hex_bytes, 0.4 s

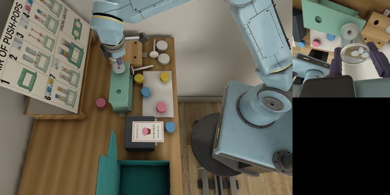R -107 596 397, 0 100 0, -49 0 87, 47. Base. Camera 813, -2 92 40, 100 2 0

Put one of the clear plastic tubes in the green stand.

7F27FC8E78008008006D4800800800
